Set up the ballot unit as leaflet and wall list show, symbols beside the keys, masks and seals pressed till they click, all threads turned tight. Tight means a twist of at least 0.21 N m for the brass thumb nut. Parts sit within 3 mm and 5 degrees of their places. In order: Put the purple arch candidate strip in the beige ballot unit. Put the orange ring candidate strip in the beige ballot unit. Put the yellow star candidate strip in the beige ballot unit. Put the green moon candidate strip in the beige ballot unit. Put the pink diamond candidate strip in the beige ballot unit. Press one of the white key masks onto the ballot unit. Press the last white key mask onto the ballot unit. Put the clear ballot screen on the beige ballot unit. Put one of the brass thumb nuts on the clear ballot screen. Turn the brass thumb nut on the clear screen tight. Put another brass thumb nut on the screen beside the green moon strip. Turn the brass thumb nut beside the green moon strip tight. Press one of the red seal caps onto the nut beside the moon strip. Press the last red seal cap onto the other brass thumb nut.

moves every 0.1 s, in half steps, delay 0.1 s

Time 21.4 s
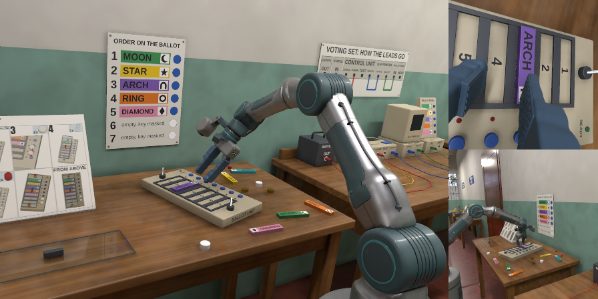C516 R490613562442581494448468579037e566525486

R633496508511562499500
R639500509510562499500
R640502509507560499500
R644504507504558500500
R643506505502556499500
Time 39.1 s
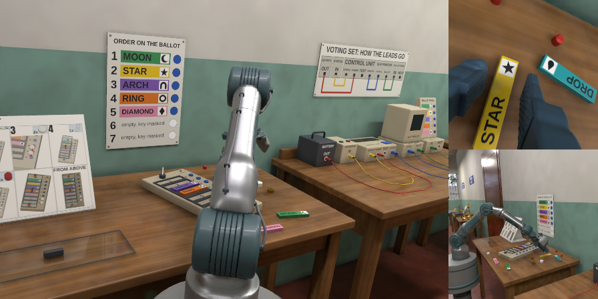C516 R517626619488576563586477545037e518529495

R500502497500500500500
hold
hold
hold
R498504496500500500494
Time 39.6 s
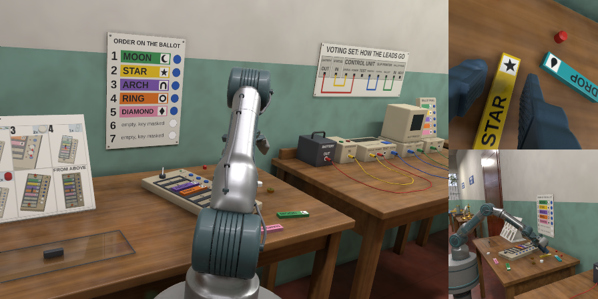C516 R517627619488576563586477545037e518530495

R499510494
R499518494
R500518497
R500514497
R500508497
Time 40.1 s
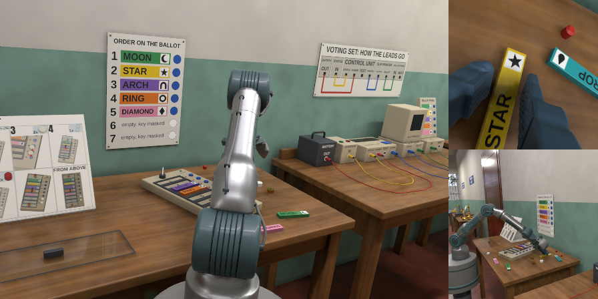C516 R517631618488576563586477545031e518531496

hold
hold
hold
R500496497500500500469
hold
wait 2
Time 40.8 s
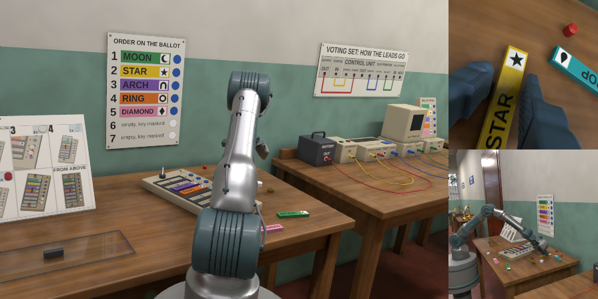C516 R517632618488576563586477545024e518532497

hold
hold
R498494496
R498488496
R500476497
R500464497
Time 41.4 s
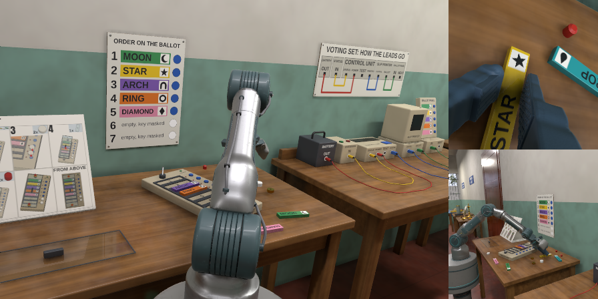C516 R517632618488576563586477545021e518531496

R500460497
R500466497
R500480497
hold
R500494497
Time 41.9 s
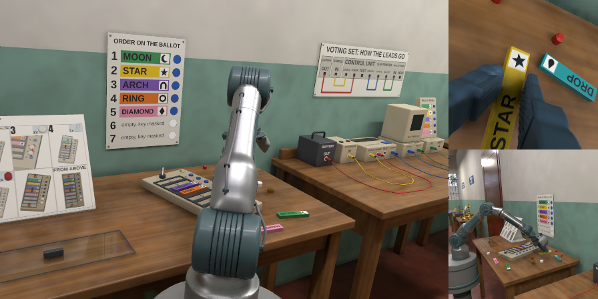C516 R517625618488576563586477545021e518528494

hold
hold
R498486496503498500500
R496474495504494495500
R487460484509480476500
R476458475512462458500
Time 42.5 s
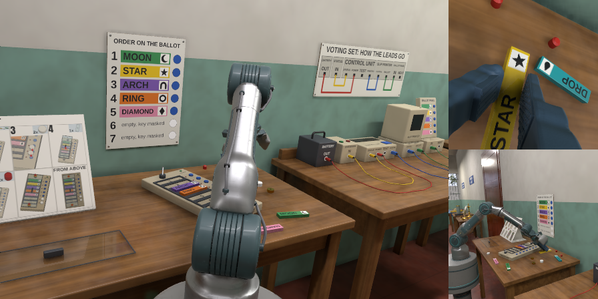C516 R516620617488575565582471549021e517526492

R471464469513450446500
R474474470511444443500
R476484472506440443500
R476486473504438444500
R476488474502438443500
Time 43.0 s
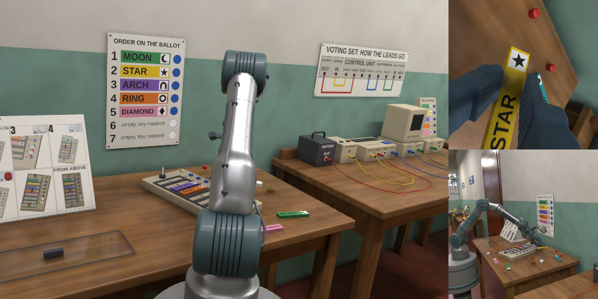C516 R510615611493574567534439572021e513519486

R475488472503438445500
R475488471501438444500
R476490470502438444500
R477490472501438445500
R476492470501438446500
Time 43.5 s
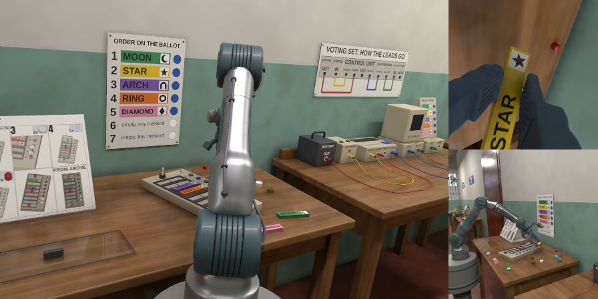C516 R504613605494576565462438569021e510515481

R475490472501438446500
R475492472502438445500
R476492472502436446500
R475492471501436446500
R476494470499436447500
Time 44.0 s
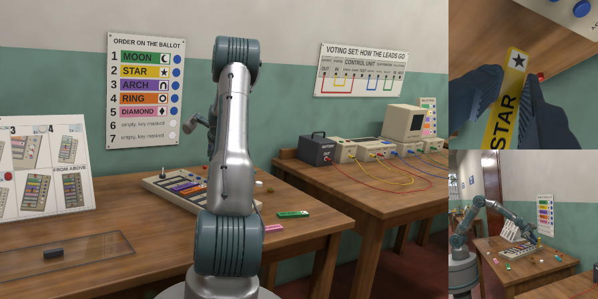C516 R498611597496577563407474525021e506511475

R475494472496436446500
R476494471494436448500
R476494472492438446500
R477494471492438447500
R477494471490436447500
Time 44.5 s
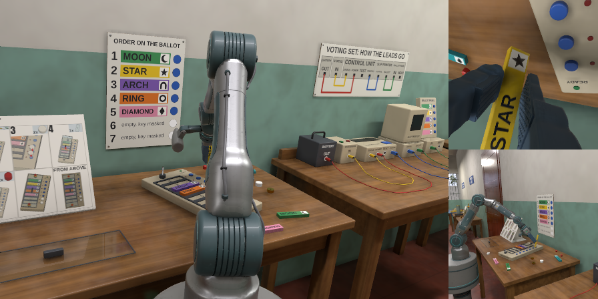C516 R492611591499581558407520470021e503509472

R479496470489436448500
R476496471488436448500
R478496471487438447500
R477496472485438447500
R480498472483440447500
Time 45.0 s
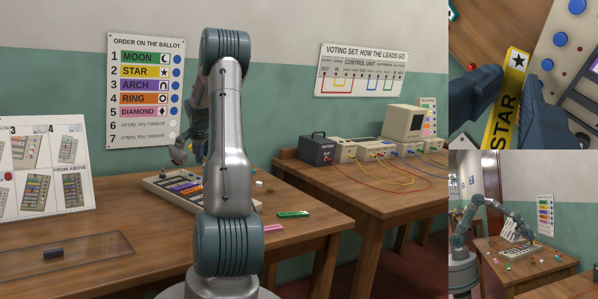C516 R487610584506585552448547429021e500508470

R480498472481440447500
R480498473479440446500
R481496472476442444500
R480498472473444445500
R482500472471444444500
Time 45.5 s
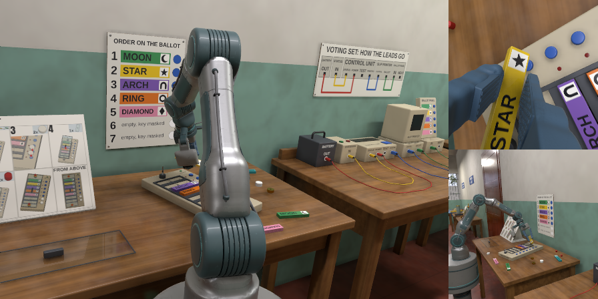C516 R482611578522587543515541410021e494509469

R485500474470446443500
R484502474468450441500
R479504471465454441500
R477510467462456445500
R479524471469466455500
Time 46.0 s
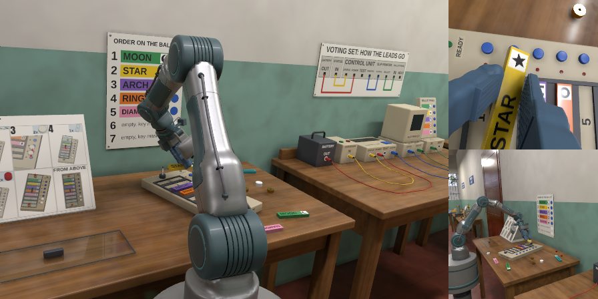C516 R477612571547581534564494424021e484514473

R485538478478480471500
R492538486490492485500
R499524494
R501510497500498500500
hold
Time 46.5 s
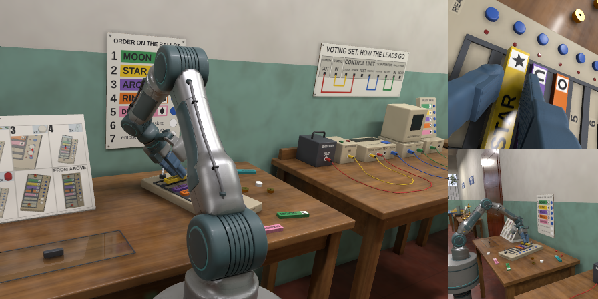C516 R474620567558576530571472435021e477520477

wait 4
R502498499
hold
hold
R502500499502500503500
R502506496502500508500
R503510494504500511500
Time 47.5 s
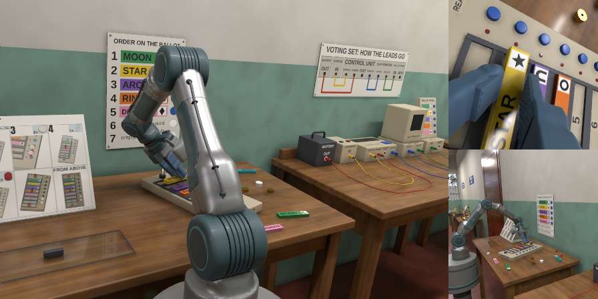C516 R474620567557576531571473435021e477520477

R501514495504500511500
R501512497504500510500
R502510499500500504500
R504504499
R506502498499500498500
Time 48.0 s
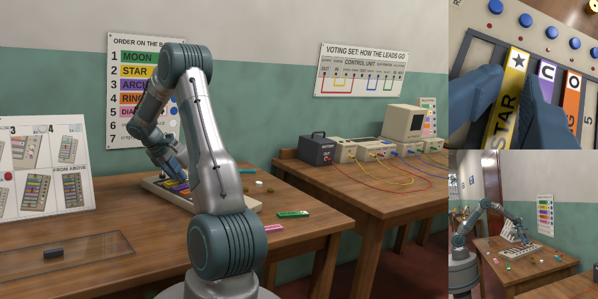C516 R474623567551579533573480435021e479518476

R504500499498500494500
R502500499497500488500
R499500498497500488500
hold
hold
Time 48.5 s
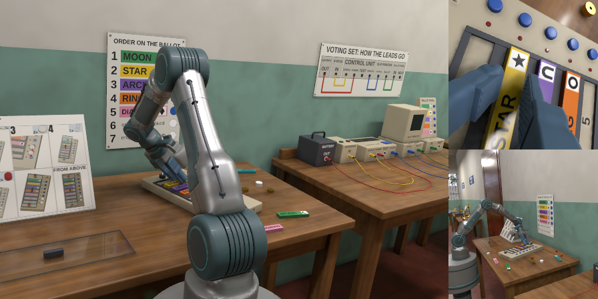C516 R474624567556576531572474435021e476521478

hold
hold
R501498497499500498510
R501498497499500498507
hold
R500500500
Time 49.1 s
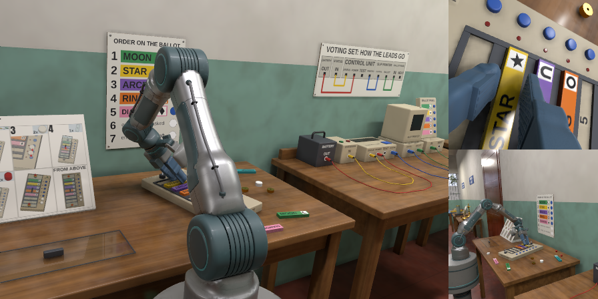C516 R475623567557576531571473435028e476521478

hold
R502500499
R502494499
R502484499500500500500
R506470499501500502509
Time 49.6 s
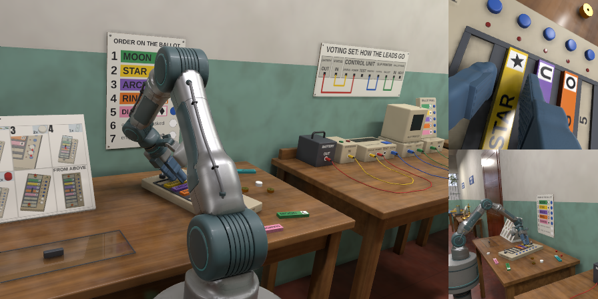C516 R474623567557576531572473435028e476521478

R533456493505500509500
R565448485511498519500
R600458479519494531500
R618474476521492536500
R628490474520498535500
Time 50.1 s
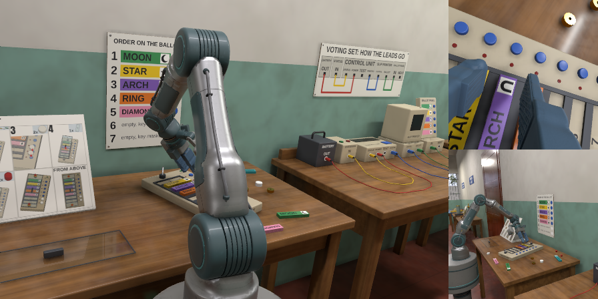C516 R489614564544581540576491436037e488510468

R631496473516504531500
R632500470511510519500
R634502468508516512500
R636504468504520504500
R637506468501522501500
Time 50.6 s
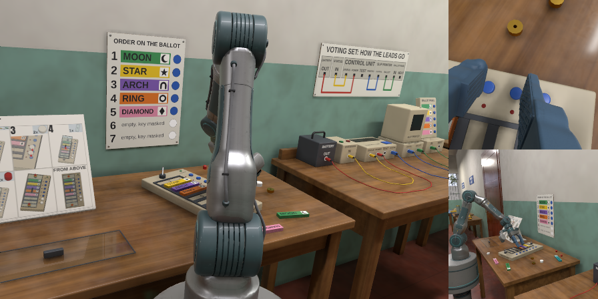C516 R526614557530583547570514430037e509500453

R636508468497524495500
R638510465493528489500
R639512467484532481500
R640516464476536474500
R634522463470538469500
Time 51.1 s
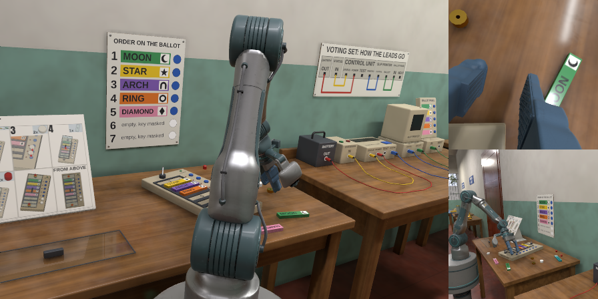C516 R557617550545583534555504416037e516501456

R624526465467538469500
R594532474474530478500
R559536481482518487500
R527530488492508493500
R507520495
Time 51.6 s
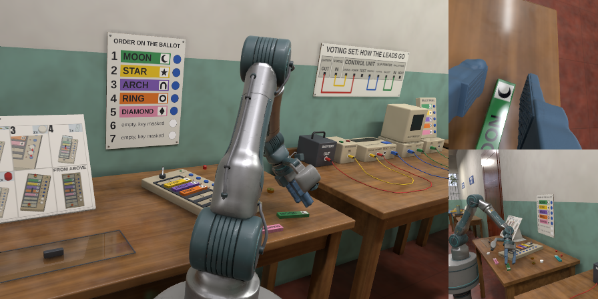C516 R582627543563578503532478408037e524511473

R498510499
R498502499
hold
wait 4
R496498498
hold
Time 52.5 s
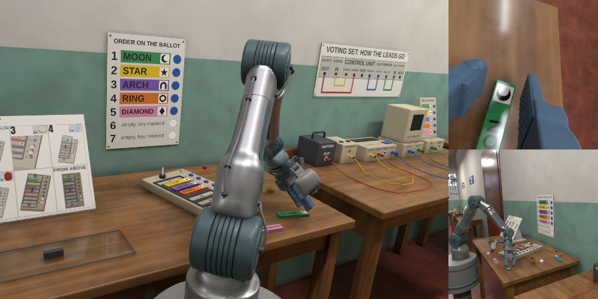C516 R582628543564577503531478408037e524512475

hold
R499496497
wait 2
R499504497500500500494
R499510497
R498516495
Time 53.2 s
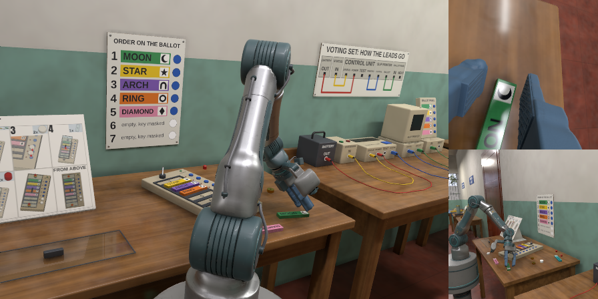C516 R581629543564577503531477408036e524513475

R498516495
R497514496
R499508497
R499502497
hold
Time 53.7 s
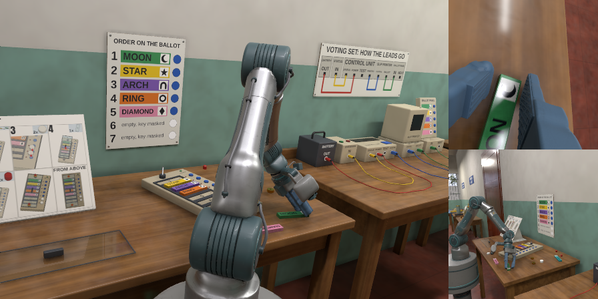C516 R581633543564577503531477408031e525514477

hold
R498498499500500500469
hold
hold
hold
hold
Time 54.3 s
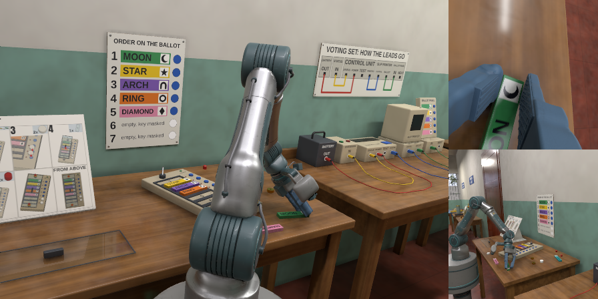C516 R581633543564577503531477408022e525514477

hold
R499492497
R499486497
R499476497
R499466497
R499462497
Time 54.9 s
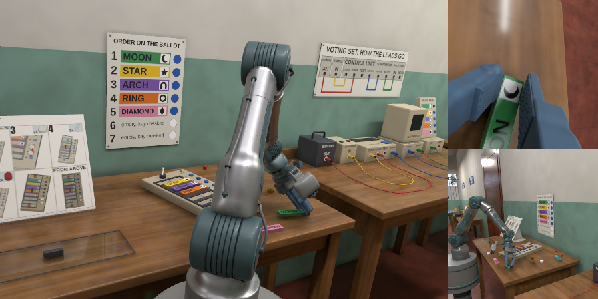C516 R581630543564577503531477408022e524513476

R499468497
R499478497
hold
hold
hold
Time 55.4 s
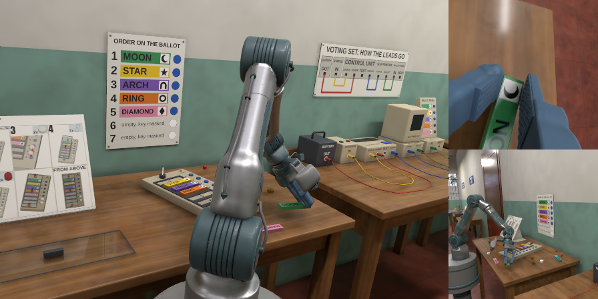C516 R581625543564577503531477408022e524511473

R497486501
R487470502504498500500
R453456515515486506500
R415452530524474514500
R382458544531464522500
R367468550531460527500
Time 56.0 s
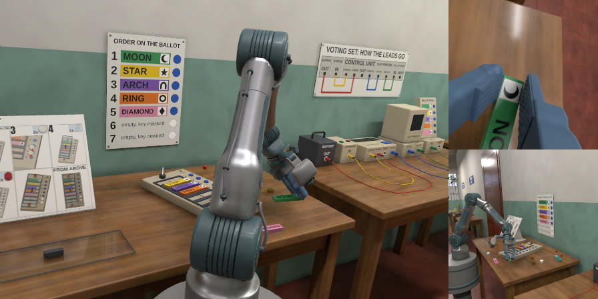C516 R573618546560579515540487409022e520506465

R360478552525460524500
R358480550517462518500
R358486548508466510500
R358486546504470505500
R360490545499474502500
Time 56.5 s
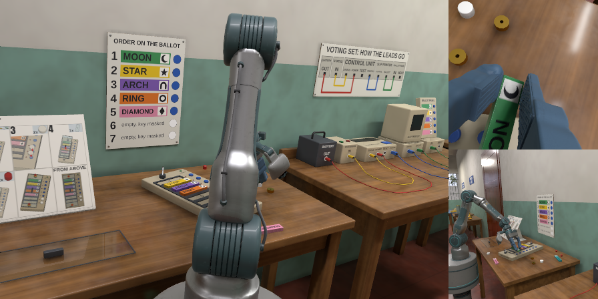C516 R539612559537581545567510426022e512501455

R360490545495478496500
R361492545493482490500
R363494543490486484500
R367498542485494476500
R370500539481502469500
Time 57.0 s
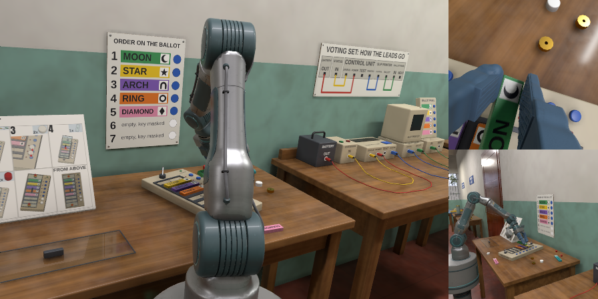C516 R501610571536581546579500439022e496507466

R375508539482508468500
R386516534486508471500
R416530524490506480500
R450540513494502490500
R481536506
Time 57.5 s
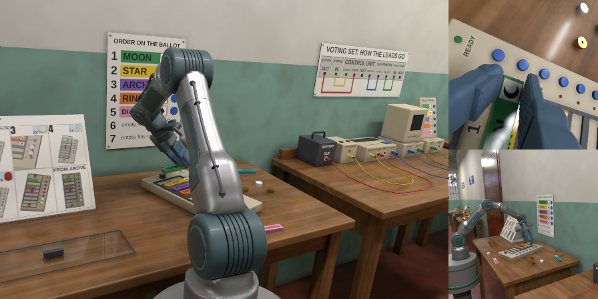C516 R473615579556576532573473437022e476525483

R496524502
R500510500
R502504499
hold
hold
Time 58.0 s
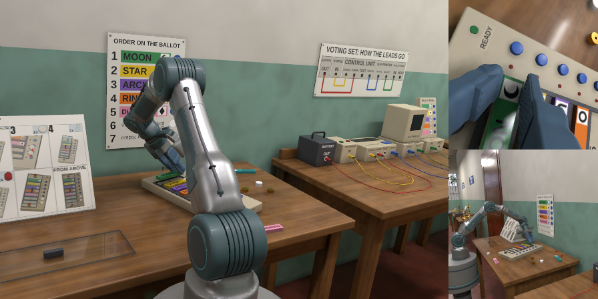C516 R472620580556576532573473437022e475527484

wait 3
R504496498
hold
hold
R501498497
hold
hold
R501502497502500504500
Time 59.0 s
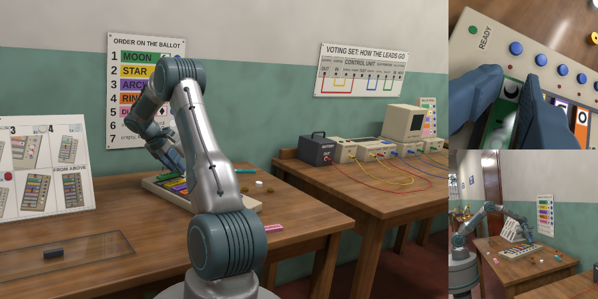C516 R472620580556576532573473437022e475527484

R501506497504500507500
R503512496507500512500
R502512495506500515500
R501512495
R501508497
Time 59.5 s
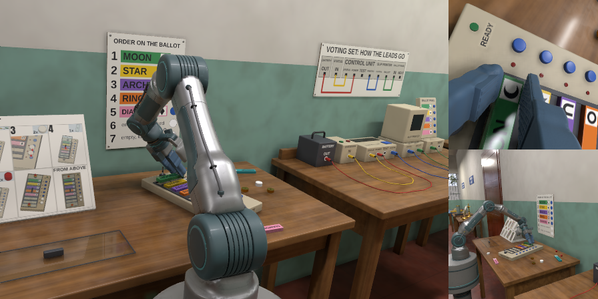C516 R472623580551579535575480436022e477525483

R503506501
R506502501499500498500
R504500500498500494500
R502498499497500488500
R501498497
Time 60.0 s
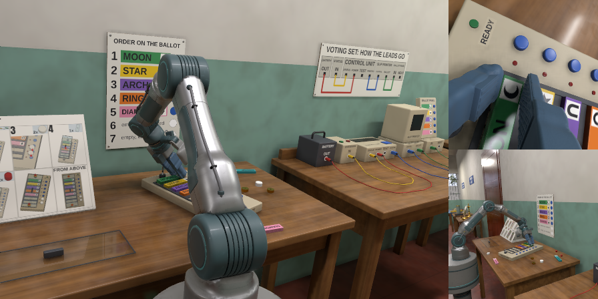C516 R473624580550579535575480436022e477525484

R499500498498498489500
R499502498
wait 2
R501500497
R501498497
R501494497
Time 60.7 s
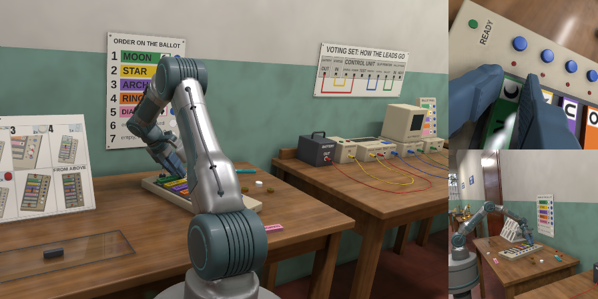C516 R473624580553578533574477437021e476527485

R502492499
hold
hold
R501496497
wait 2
R500496496504500507500
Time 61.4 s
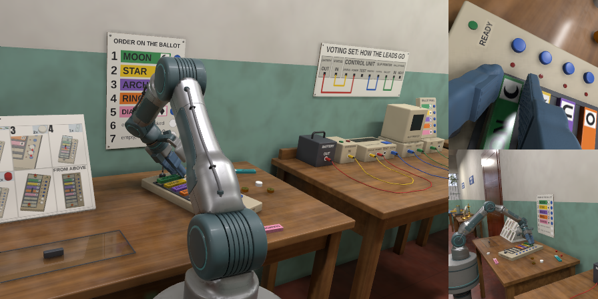C516 R473623580555576534574475437022e476527484

R497498495507502512500
R498500497
R501504497
R503504501
R506502498
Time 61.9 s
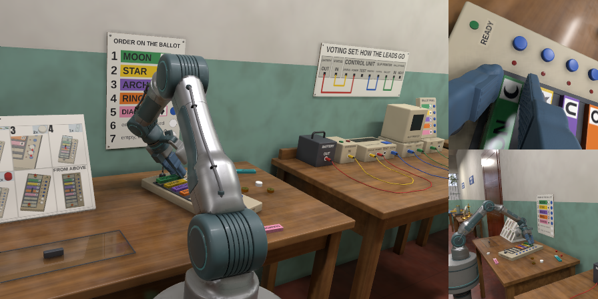C516 R472624580551578536574481436021e477525483

R504500500498500494500
R502500499497500488500
R501500497497500488500
R499502498
R499502498499498491500
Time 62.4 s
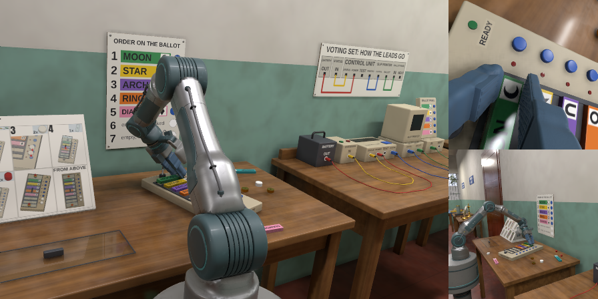C516 R473624580554577534573478436021e476526484

hold
hold
R501500497
R501498497
R501494497
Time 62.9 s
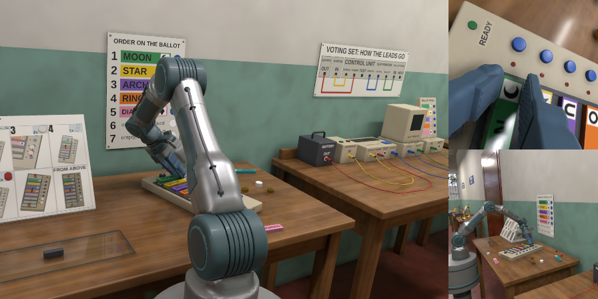C516 R473624580555577534573477436021e476527485

R501492497
hold
hold
R501496497
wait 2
R500500496497502504500
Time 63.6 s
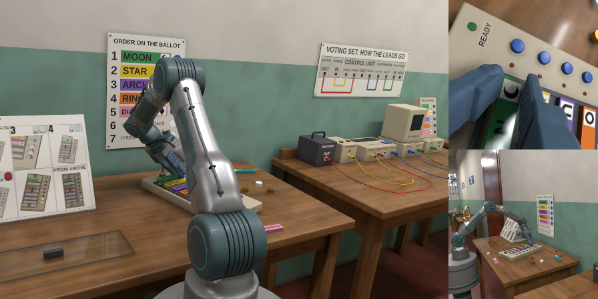C516 R473623580556575534573474436021e475527484

R498502497495504507500
R498506497
R501506497499502503500
R506506499
R509504499498500497500
